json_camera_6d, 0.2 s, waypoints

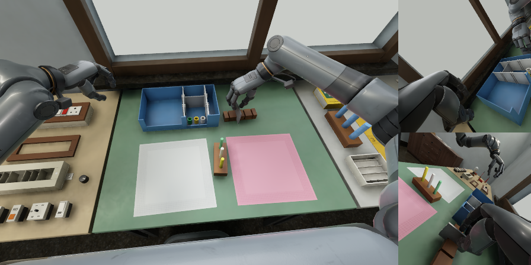R 149 -105 692, -9 58 81, -98 10 -18, 13, tips 17 32 124, 25 61 125, 6 61 125, -13 40 67. L -284 -130 549, 13 28 95, -36 91 -22, 30, tips 17 -23 124, 26 -70 125, 6 -70 124, -13 -41 67. Base. Camera 1362, 0 -56 -83
{"right": {"position": [0.149, -0.105, 0.692], "rotation": [0.183, 0.809, -0.558, -0.979, 0.096, -0.182], "gripper": 0.013, "thumb": [0.017, 0.032, 0.124], "index": [0.025, 0.061, 0.125], "middle": [0.006, 0.061, 0.125], "ring": [-0.013, 0.040, 0.067]}, "left": {"position": [-0.284, -0.130, 0.549], "rotation": [0.923, 0.314, -0.221, -0.361, 0.907, -0.217], "gripper": 0.030, "thumb": [0.017, -0.023, 0.124], "index": [0.026, -0.070, 0.125], "middle": [0.006, -0.070, 0.124], "ring": [-0.013, -0.041, 0.067]}, "base": [0.000, 0.000, 0.000]}

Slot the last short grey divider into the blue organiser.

{"right": {"position": [0.149, -0.102, 0.696], "rotation": [0.182, 0.811, -0.556, -0.979, 0.099, -0.176], "gripper": 0.013, "thumb": [0.016, 0.032, 0.124], "index": [0.025, 0.061, 0.125], "middle": [0.006, 0.061, 0.125], "ring": [-0.013, 0.040, 0.067]}, "left": {"position": [-0.284, -0.130, 0.550], "rotation": [0.924, 0.313, -0.221, -0.360, 0.907, -0.220], "gripper": 0.030, "thumb": [0.017, -0.024, 0.124], "index": [0.026, -0.070, 0.125], "middle": [0.006, -0.070, 0.124], "ring": [-0.013, -0.041, 0.067]}, "base": [0.000, 0.000, -0.001]}
